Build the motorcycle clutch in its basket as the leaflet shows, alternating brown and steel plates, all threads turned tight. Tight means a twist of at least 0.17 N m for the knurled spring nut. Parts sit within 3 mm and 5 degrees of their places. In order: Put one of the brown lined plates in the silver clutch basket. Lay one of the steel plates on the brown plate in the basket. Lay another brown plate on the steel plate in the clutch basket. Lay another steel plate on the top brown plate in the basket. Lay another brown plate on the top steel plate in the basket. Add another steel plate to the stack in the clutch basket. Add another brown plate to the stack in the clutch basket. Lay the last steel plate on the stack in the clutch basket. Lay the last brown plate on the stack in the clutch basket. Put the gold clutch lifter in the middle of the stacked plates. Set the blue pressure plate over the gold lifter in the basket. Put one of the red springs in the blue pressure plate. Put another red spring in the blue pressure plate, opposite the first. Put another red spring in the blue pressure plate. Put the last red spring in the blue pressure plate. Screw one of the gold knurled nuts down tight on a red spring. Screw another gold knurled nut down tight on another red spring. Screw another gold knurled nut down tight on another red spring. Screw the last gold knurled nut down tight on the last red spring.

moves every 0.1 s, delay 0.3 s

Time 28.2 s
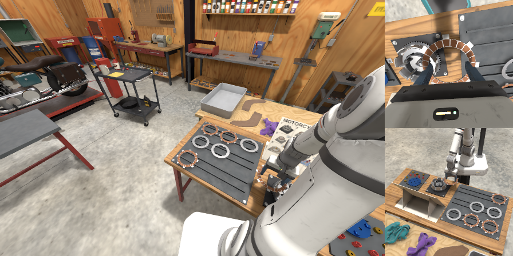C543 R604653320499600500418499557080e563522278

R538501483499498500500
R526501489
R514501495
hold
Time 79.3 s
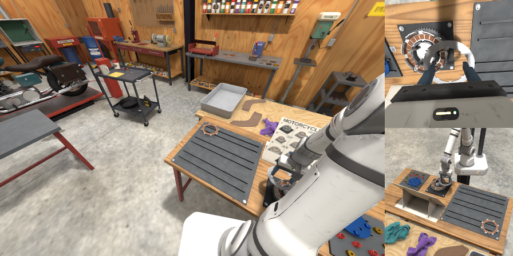C543 R613654321500600501415500552069e570524279

R511500492
hold
hold
hold
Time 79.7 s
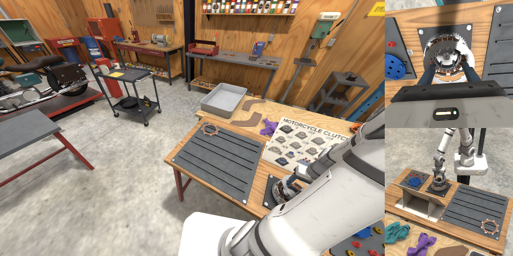C543 R624654312500600501416500554069e574525277

R500507500
R500515500
R500521500
R500523500
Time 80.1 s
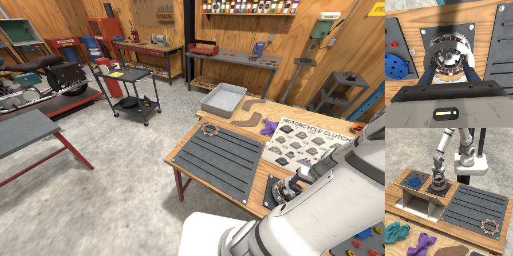C543 R624655312501600501416500554069e575525277

R500521500
R500517500
R500513500
R499510500
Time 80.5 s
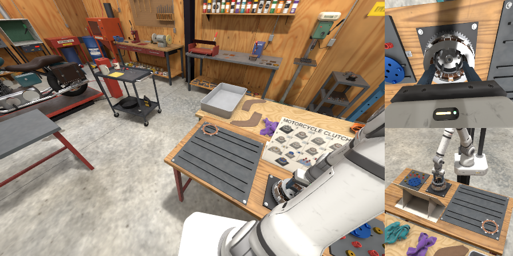C543 R624663311500600500416500554069e581529282

R499506500
hold
hold
R500500500500500500490
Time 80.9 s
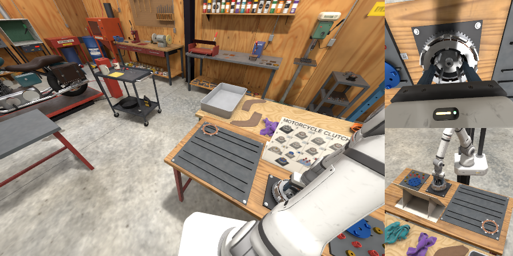C543 R624669311500600500416500554069e584531284

R500500500500500500490
R500500500500500500490
hold
R500500500500500500504
hold
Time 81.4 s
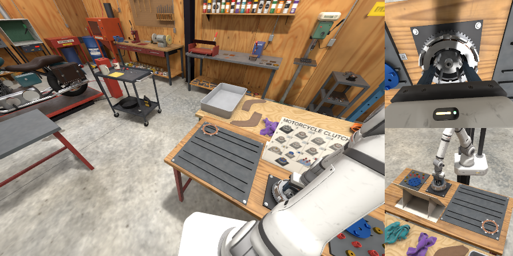C543 R624669312500600500416500554063e584531284

hold
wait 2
R500489500
R500477500
R499463501
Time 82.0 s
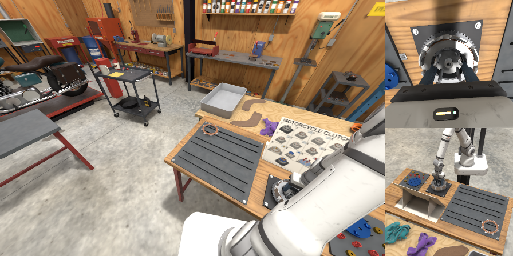C543 R624669312500600500416500554063e584531284

R497457505499501500500
R489467518
R479483532500501500508
R472495542500502500500
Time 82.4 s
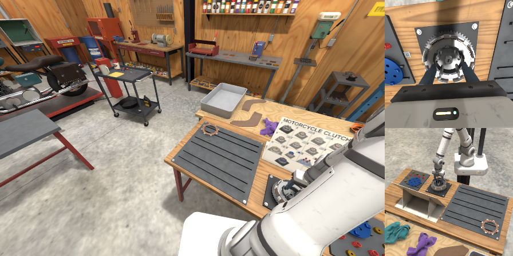C543 R623655312500600500416500555063e575525278

R469500546500502500500
R468504547500502500500
R468506548501502501500
R469507548501502501500
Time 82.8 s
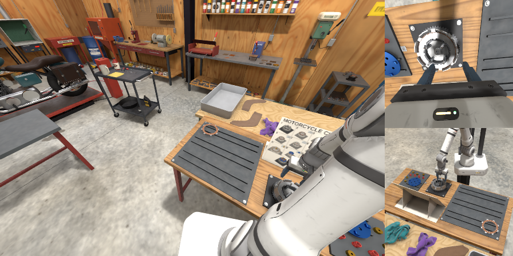C543 R615651326501600500417501556071e569525282

R469508547500502500500
R468509547500502500500
R468509547501502501500
R469509547501502501500
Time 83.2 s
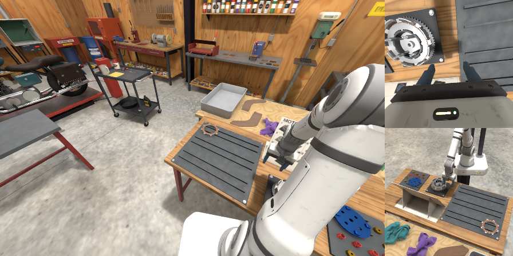C543 R601653345500600500419501559071e566528293

R469509546501503500500
R469509547
R469508547501502500500
R469508547501502500500
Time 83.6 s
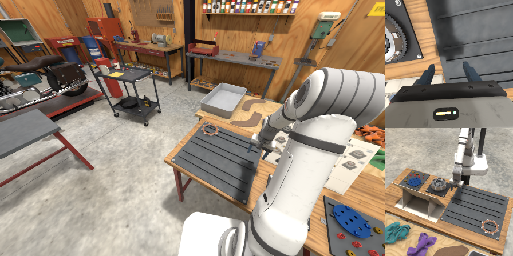C543 R586657367500600499421501562071e563533306

R469509546500502501500
R469509546500502501500
R469509546501502500500
R468508546501502500500
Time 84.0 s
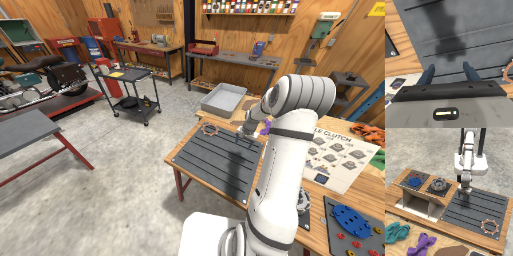C543 R575660385501600500423501564071e558541319

R468508546501502500500
R469509547501502500500
R470509547501502500500
R469508546500502500500
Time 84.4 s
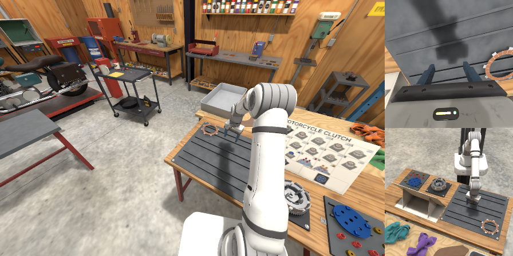C543 R561664404500600499425500566071e552552331

R469508546500502500500
R470508545501502500500
R472508542501502500500
R478506533
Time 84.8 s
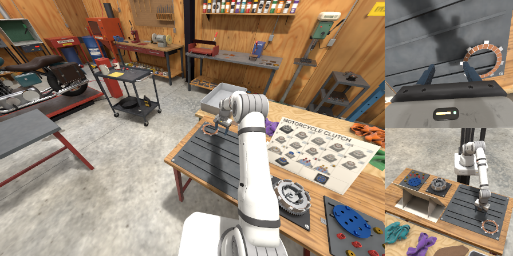C543 R546668426500600499427501568071e545569343

R485504523501501500500
R493501512
hold
hold
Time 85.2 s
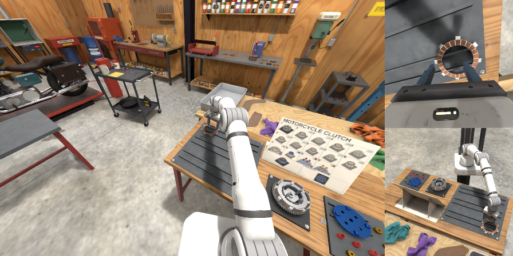C543 R537671440501600499428501570071e540587351

hold
hold
R500500500
R500504501
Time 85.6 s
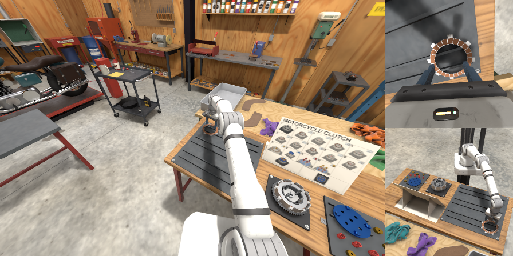C543 R536671441500600500429500570071e540588352

R499511502
R498517503
R498520504
R499520503
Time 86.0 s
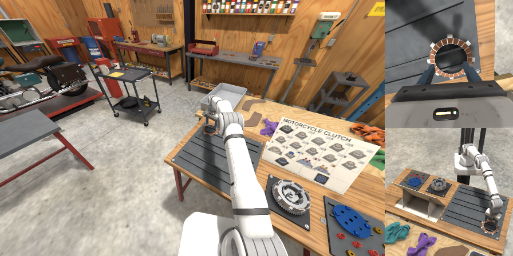C543 R536673442500600500429500570071e540590352

R500516502
R500511500
hold
hold
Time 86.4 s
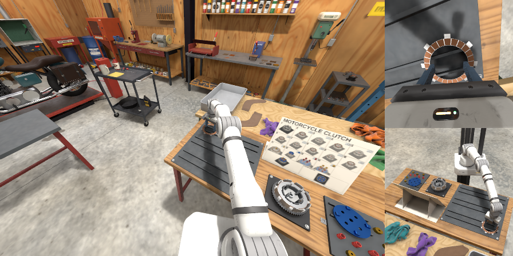C543 R536681443500600500429500570071e540597354

hold
R500500500500500501513
hold
hold
hold
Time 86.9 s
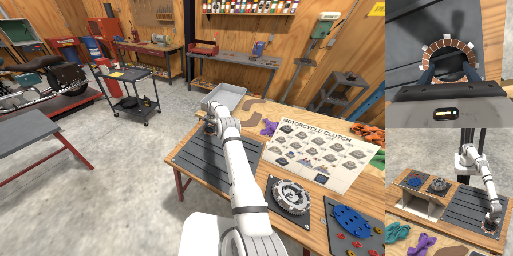C543 R536682443500600500429500570071e540598354

hold
hold
hold
hold
R501489497
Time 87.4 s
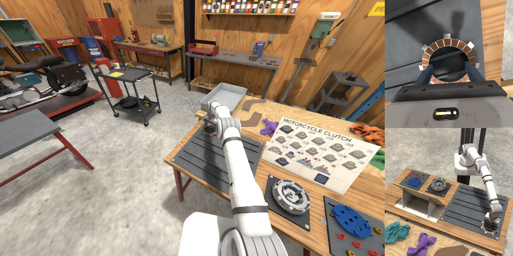C543 R536682443500600500429500570080e540598354

R505480492
R514476479500499500500
R523481465500498500500
R529484457500497500500
R530486454500497500500
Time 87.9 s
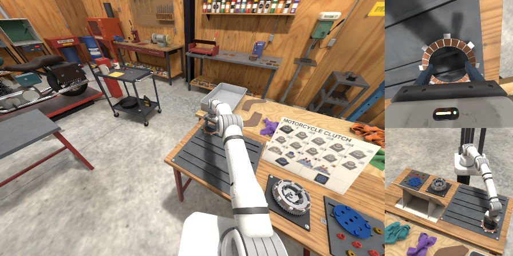C543 R540675437500600500428500569080e541587351

R531488453499497500500
R531488453499497500500
R531488453
R531488453499498500500
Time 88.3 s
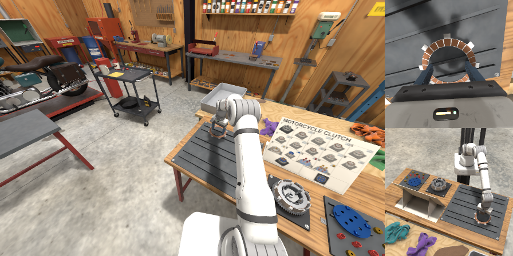C543 R551670421500600501425499567080e548565340

R531488453499497500500
R531488453
R531488453500498500500
R530488453500497500500
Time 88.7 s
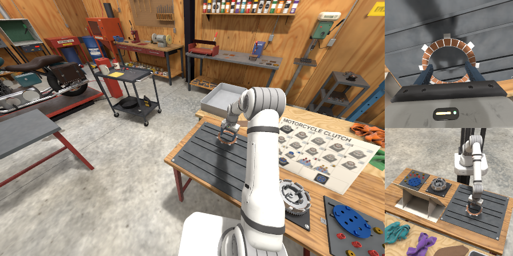C543 R564666401499600500423499564080e554550328

R530488454499497500500
R531488454499498499500
R531489454499498499500
R531489454499497500500
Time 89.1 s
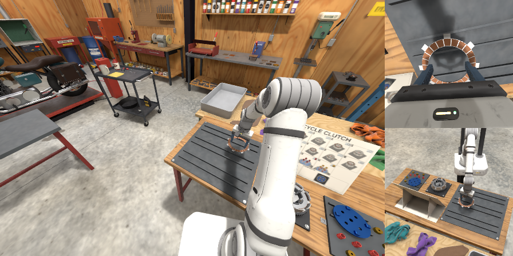C543 R577661381499600501421499561080e560539315

R531489454499497500500
R532489453500498500500
R531490453500498500500
R531493453499498500500
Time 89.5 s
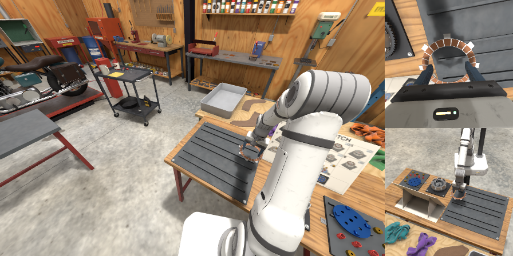C543 R590656362500600500419500558080e564532302

R532496453499497500500
R532498453
R532499452499498500500
R532501453499497499500
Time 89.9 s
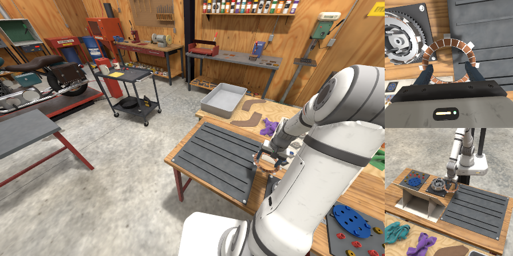C543 R603653342499600500417499555080e567527290

R531502455
R529502457500498500500
R523501466500498500500
R517501477
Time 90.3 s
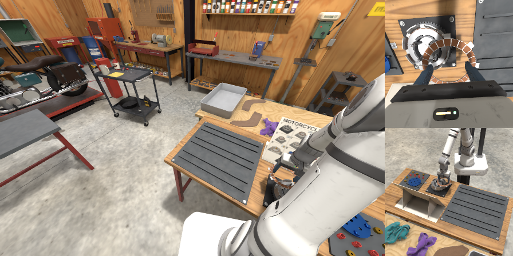C543 R616654322500600500415500552080e571525281

R509500489
R503500496
hold
hold
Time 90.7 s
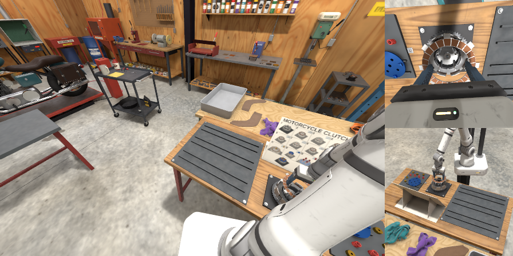C543 R624654312500600501414500551080e574525277

R501507501
R501514501
R500521501
R500523500
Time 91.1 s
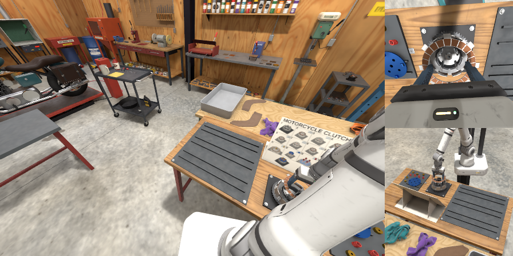C543 R624656312500600500414500551080e575525278

R500522500
R500518500
R500513500
R500510500
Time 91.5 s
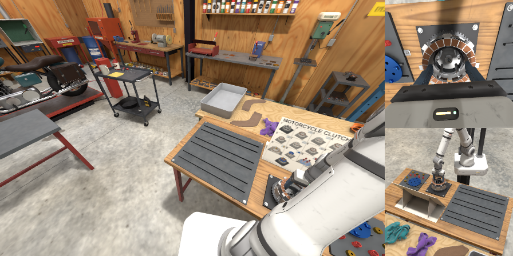C543 R624664312500600500414500551080e581529282

hold
hold
hold
R500500500500500500490
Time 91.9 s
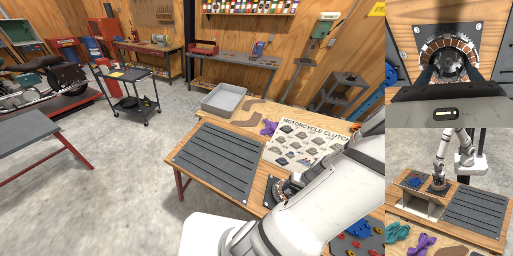C543 R624669312500600500414500551080e584531284

R500500500500500500490
R500500500500500500490
hold
hold
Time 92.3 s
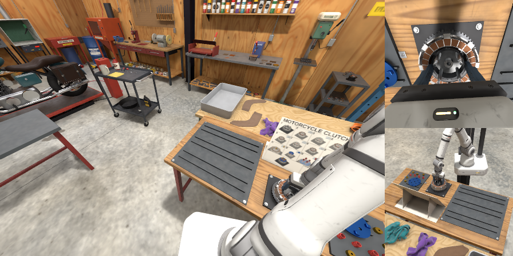C543 R624669312500600500414500551070e584531284

hold
R500490500
R500478500
R501465499500500500503
R504459497
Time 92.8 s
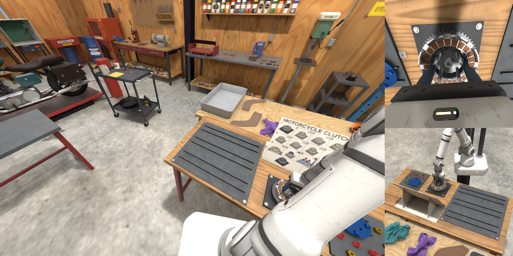C543 R624669312500600500414500551070e583530283

R516466490
R529480482499501500460
R540494475499501500460
R544501472500500500460
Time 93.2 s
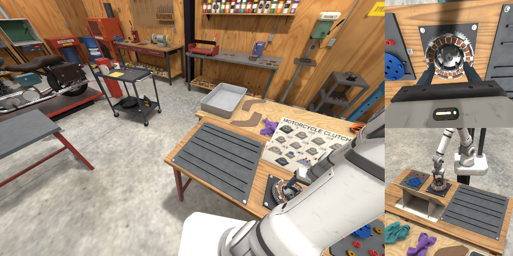C543 R626654311500600500414500551073e575525276

R545504471500500500460
R545506471500501500464
R545509472
R545511472
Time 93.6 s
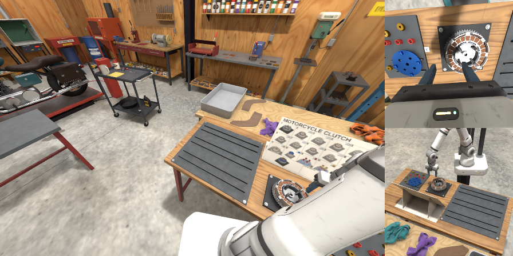C543 R642651301500600500414500551055e584528273

R544513472
R544514472499501500500
R544515472
R544515472500501499500
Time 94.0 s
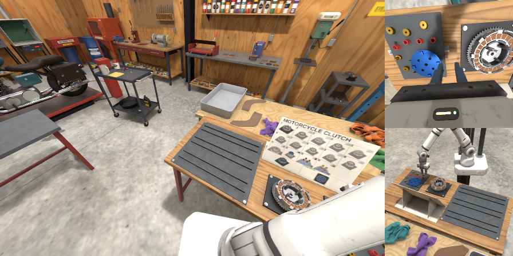C543 R661655289499600500415499552024e597535269

R544514472
R544514473
R542514474499501500500
R539513475
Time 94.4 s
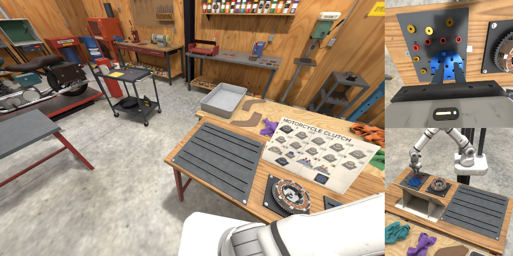C543 R680661277500600500415499553024e611545265

R531510480
R521506487500500499500
R510503494
R503501498
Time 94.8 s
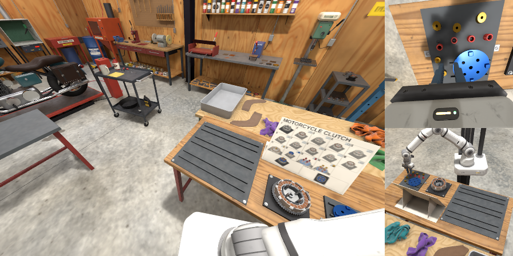C543 R697667266499600500416499554024e622557260

hold
hold
R502508501
R504516502
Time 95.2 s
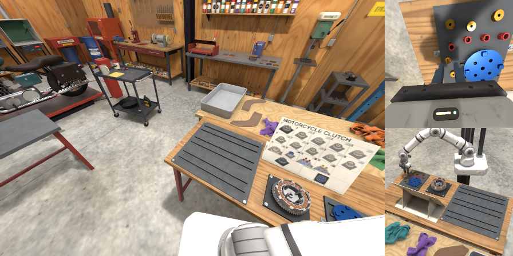C543 R701668264500600500416500554024e624559259

R504521503
R503521502
R501519501
R500516500
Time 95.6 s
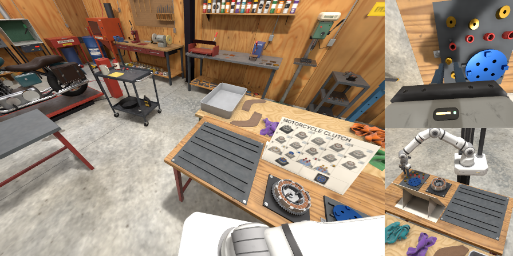C543 R702674264500600500416500554024e626562259

R500509500
hold
hold
hold
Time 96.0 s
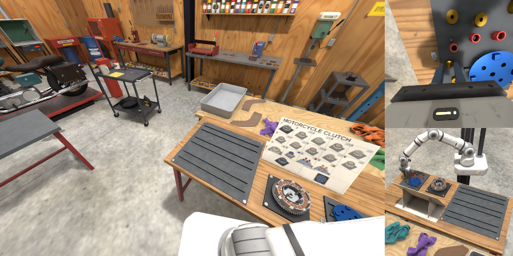C543 R702680265500600500416500554024e628566260

R500500500500500500476
hold
hold
hold
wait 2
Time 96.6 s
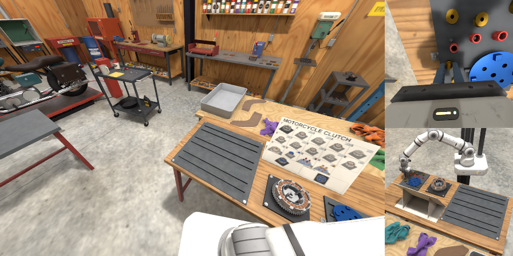C543 R703680265500600500416500554012e628566260

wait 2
R499489500
R497478501
R487471507
R475471515
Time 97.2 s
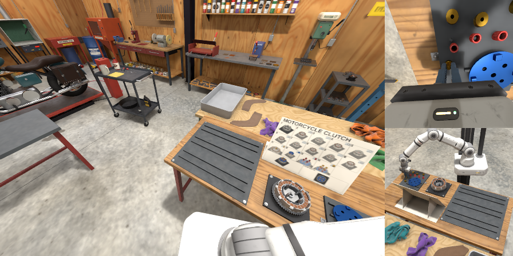C543 R702679265500600500416500554011e628565260

R465473522
R458477526
R455480527
R454480528
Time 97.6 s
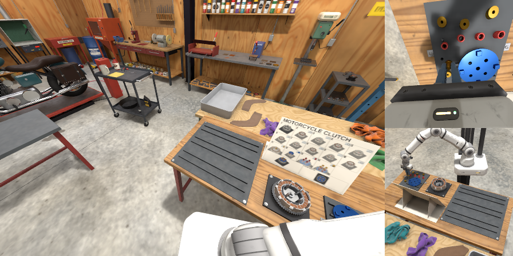C543 R693667270500600500416500554011e619553262

R455480528
R455480527
R455481527
R455481528501500500500
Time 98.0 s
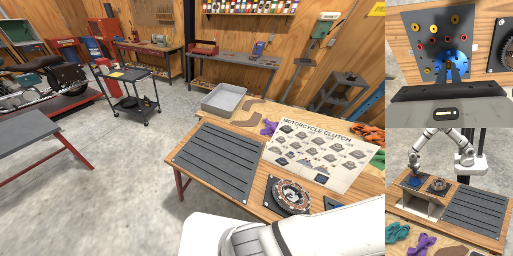C543 R674659282500600499416501554011e605540268

R454484528
R453487528
R453491529
R453494529
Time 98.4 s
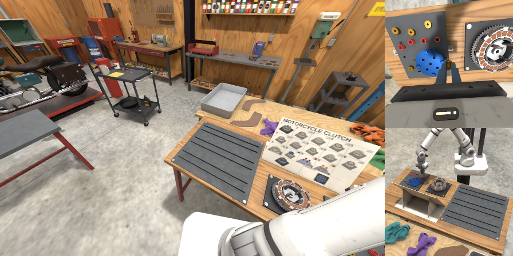C543 R652651294501600500416501554011e590531271

R454498529
R457500527
R466501521
R476501514
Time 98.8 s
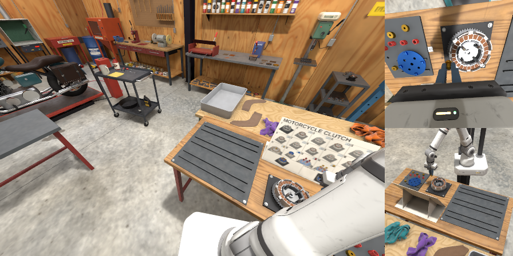C543 R635649305501600500416501554011e577525274

R488501507
hold
hold
hold
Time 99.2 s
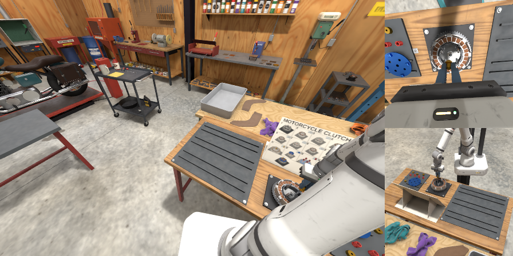C543 R624649311500600500416500554011e571524275

hold
R500508501
R500517501
R500526501
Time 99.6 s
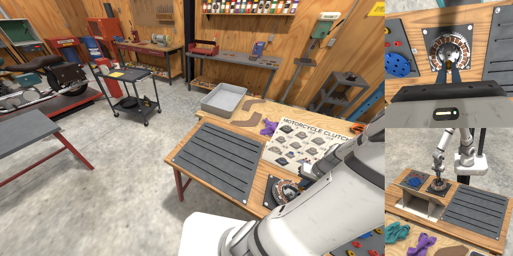C543 R624650311500600500416500554011e571524275

R500529501
R500528500
R500524500
R500519500
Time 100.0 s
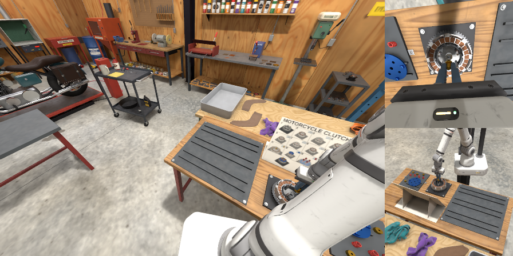C543 R624661312500600500416500554011e578527280

R500515500
R500508500
hold
hold
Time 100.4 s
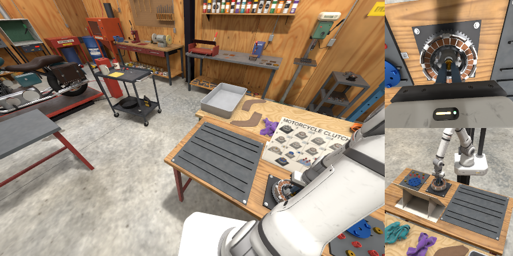C543 R624668312500600500416500554011e584531284

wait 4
R500500500500500500510
R500500500500500500509
hold
hold
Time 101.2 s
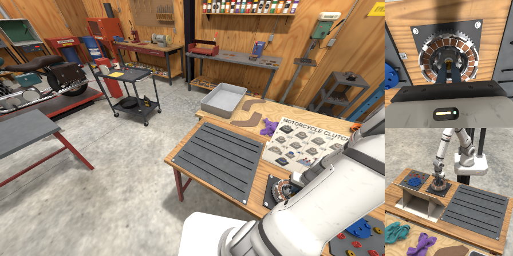C543 R624669312500600500416500554011e584531284

hold
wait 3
R500490500
R500479500
R501465499
